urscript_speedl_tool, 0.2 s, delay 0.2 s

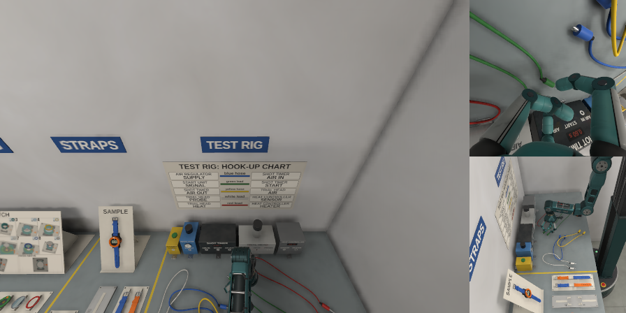R -4 844 283, -39 91 15, -86 -42 30, 34, tips 0 30 107, 20 11 136, -20 11 136. Base. Head 0 33. Camera 1668, 0 55 84, 100 0 0

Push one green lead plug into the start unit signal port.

speedl(in_tool([-0.001, -0.013, 0.039, 0.02, 0.01, -0.03]), a=5)
rq_move(196)
set_thumb([0.000, 0.000, 0.000])
set_index([0.000, 0.000, 0.000])
set_middle([0.000, 0.000, 0.000])
set_base([0.000, 0.000, 0.00])
set_head([0.00, 0.00])
